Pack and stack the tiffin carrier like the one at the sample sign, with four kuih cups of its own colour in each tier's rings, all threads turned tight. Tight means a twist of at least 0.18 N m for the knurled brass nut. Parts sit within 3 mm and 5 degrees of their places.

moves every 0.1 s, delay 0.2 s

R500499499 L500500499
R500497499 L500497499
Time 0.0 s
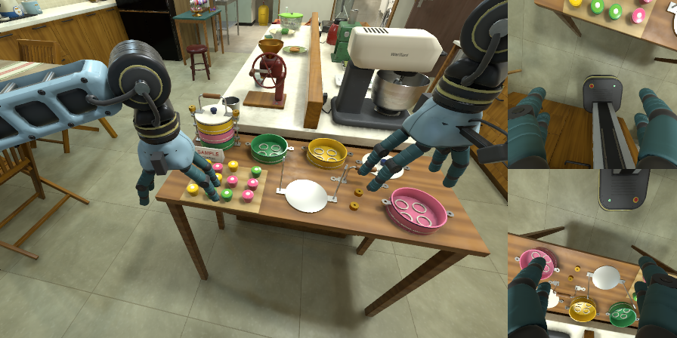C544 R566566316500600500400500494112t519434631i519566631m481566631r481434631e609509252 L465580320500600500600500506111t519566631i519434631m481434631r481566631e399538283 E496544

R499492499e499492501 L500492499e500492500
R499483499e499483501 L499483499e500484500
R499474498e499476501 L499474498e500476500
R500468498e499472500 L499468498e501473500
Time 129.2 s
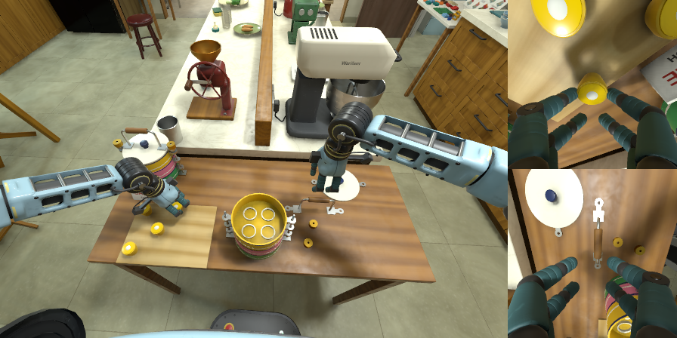C553 R550628339499600506495506400036t518474631i519526631m481526631r481474631e605565282 L440659337521596518434500575032t519524631i519475631m481485629r481516629e385568277 E504553

R540539537497501499500
R536539532
R532538528499500499500
R526535523
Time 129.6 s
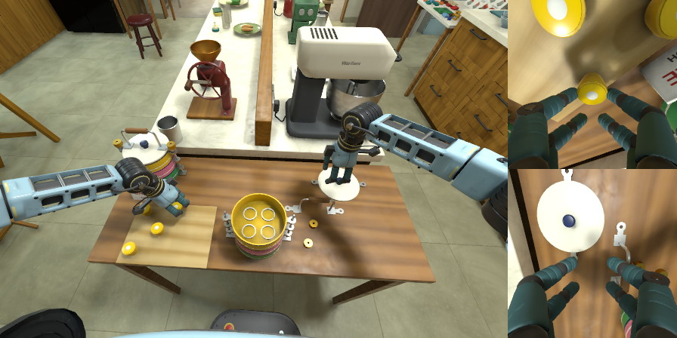C553 R564640352499600501494501400036t518474631i519526631m481526631r481474631e599569285 L440659337521596518434500575032t519524631i519475631m481486629r481515629e385568276 E504553

R519531517
R512521510
R505512504
hold
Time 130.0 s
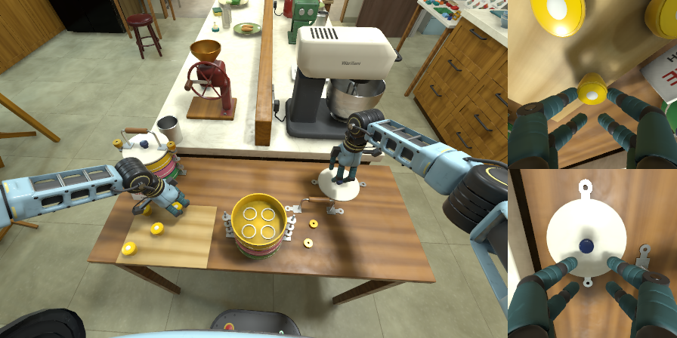C553 R574651361499600499494499400036t518474631i519526631m481526631r481474631e590573289 L440659337521596518434500575032t519524631i519475631m481486629r481515629e385568276 E504553

hold
hold
hold
hold
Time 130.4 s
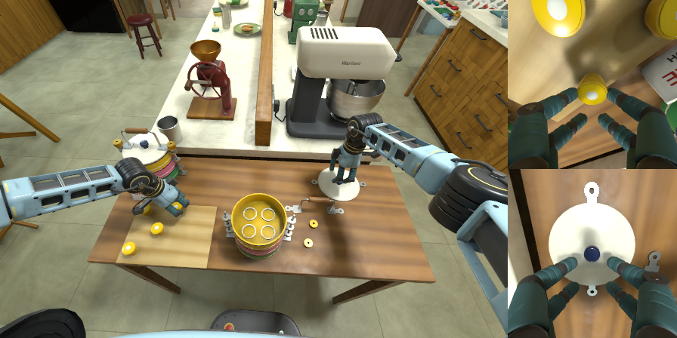C553 R576655362500600500494500400036t518474631i519526631m481526631r481474631e587574290 L440659337521596518434500575032t519524631i519475631m481486629r481515629e385567276 E504553

hold
R499499498
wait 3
L501489499
L502478498e496490498
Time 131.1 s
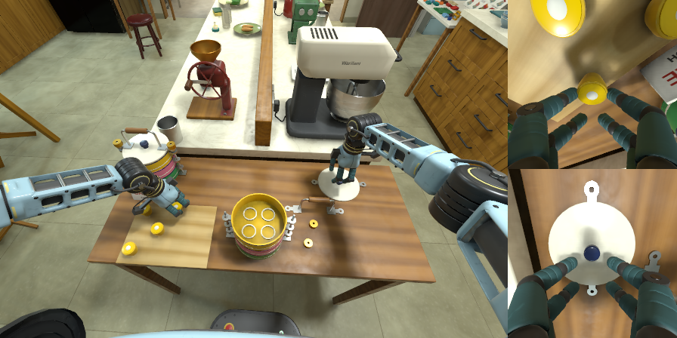C553 R575655362500600500494500400036t518474631i519526631m481526631r481474631e587574290 L440659337521596518434500575032t519524631i519475631m481486629r481515629e385568276 E504553

L505467496e494486496
L510461494e494485496
L518455491
L526452488
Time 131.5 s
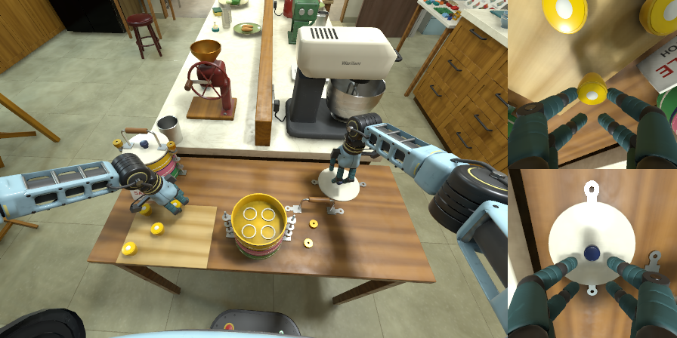C553 R575655362500600500494500400036t518474631i519526631m481526631r481474631e587574290 L441653337521596518434500575032t519524631i519475631m481486629r481515629e384565275 E504553

L534452485
L540453482
L545455480
L548458478
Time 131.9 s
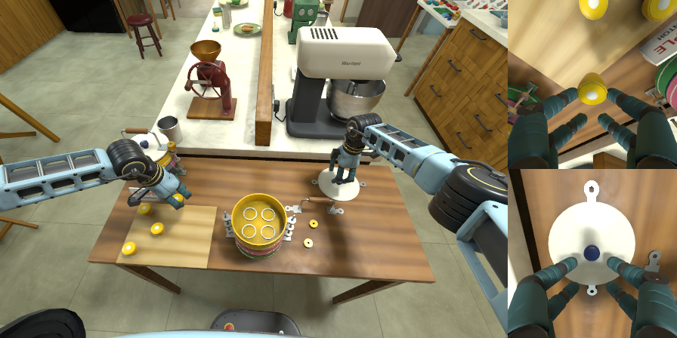C553 R575655362500600500494500400036t518474631i519526631m481526631r481474631e587575290 L448638334521596519434500575032t519524631i519475631m481486629r481515629e383561274 E504553

L550463476
L553467475e521494530
L555472474e527496534
L557477474
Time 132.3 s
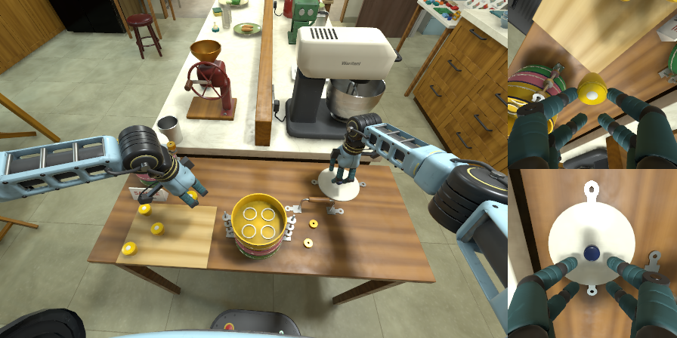C553 R575655362500600500494500400036t518474631i519526631m481526631r481474631e586575290 L461626328520596519434500575032t519524631i519475631m481486629r481515629e386559280 E504553

L558484473
L558491473500499499500
L553500475
R500499498 L547509478
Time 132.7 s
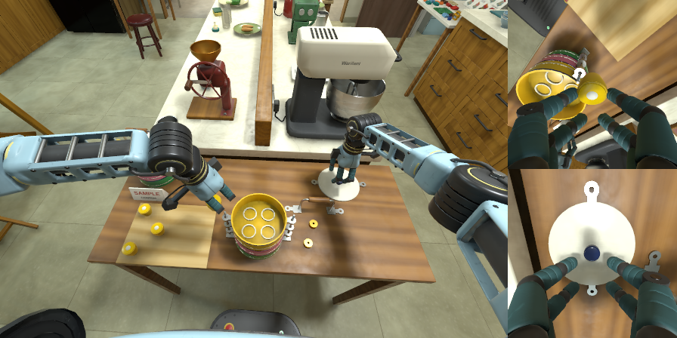C553 R575655362500600500494500400036t518474631i519526631m481526631r481474631e586574290 L481616319520596518434500575032t519524631i519475631m481486629r481515629e396559291 E504553

L535518482e535510518
L524523487e524510511
L513518492e514509505
hold
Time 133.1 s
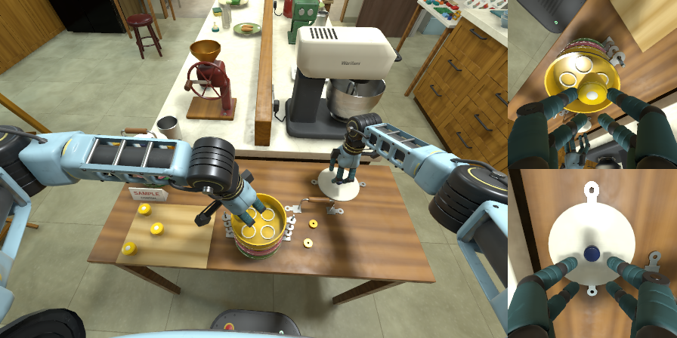C553 R575655362500600500494500400036t518474631i519526631m481526631r481474631e586574290 L496618312520596519433500574032t519524631i519475631m481486629r481515629e409562300 E504553

hold
hold
hold
hold
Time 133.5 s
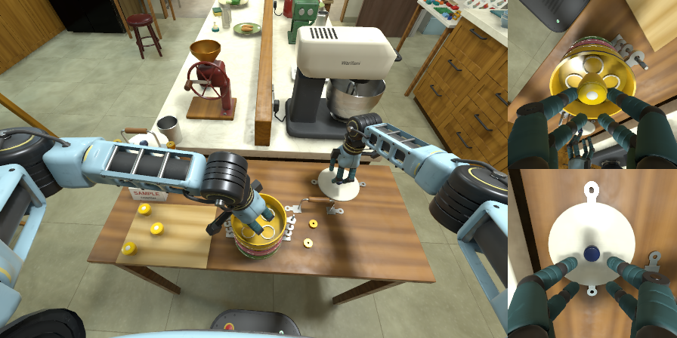C553 R575655362500600500494500400036t518474631i519526631m481526631r481474631e586574290 L500623310521596519433500574032t519524631i519475631m481486629r481515629e413564302 E504553

hold
L499500499
L498500499
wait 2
L499500499
hold
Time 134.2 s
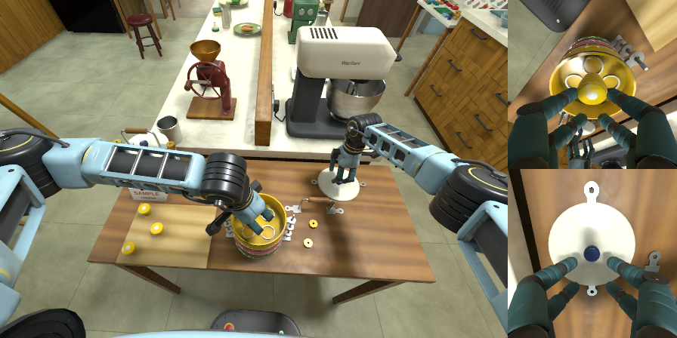C553 R575655362500600500494500400036t518474631i519526631m481526631r481474631e586574290 L500623310521596519433500574032t519524631i519475631m481486629r481515629e413564301 E504553

hold
L499510499
L499521499500501501500
L499527498
L499527498
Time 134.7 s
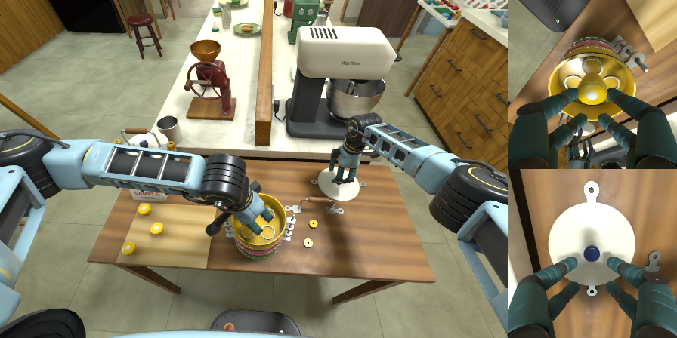C553 R575655362500600500494500400036t518474631i519526631m481526631r481474631e586574290 L500625310521596519433500574032t519524631i519475631m481486629r481515629e412564301 E504553

L500523499
L500519498t500496499i500508498
L500512499t500499500i500503500
Lt500501500i500499500m500499500r500501500
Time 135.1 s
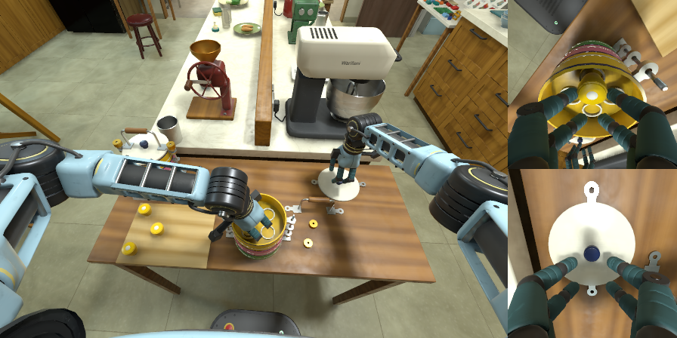C553 R575655362500600500494500400036t518474631i519526631m481526631r481474631e586574290 L500634310520596518434500575032t519524631i519475631m481486629r481515629e413569300 E504553

Lt500503500i500497500m500496500r500504500
Lt500505500i500495500m500494501r500506501
Lt500507500i500493500m500488501r500511501
Lt500503500i500497500m500489502r500510502
